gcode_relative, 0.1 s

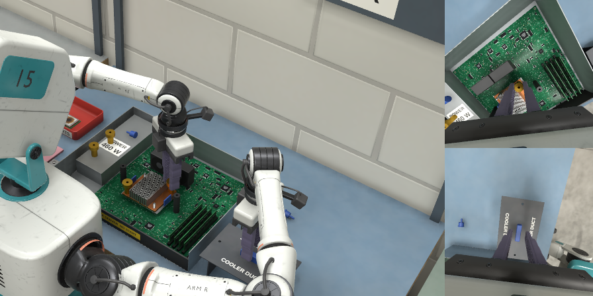R 378 -356 81, 0 0 -100, -100 -3 0, 35. L 455 -67 52, 0 0 -100, -43 -90 0, 23. Base. Camera -529 -819 1265, 64 40 -66, 58 -81 7

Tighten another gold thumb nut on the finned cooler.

T2 G91 G1 X0.0 Y0.0 Z0.0 A0.0 B0.0 C-4.1 S0.2
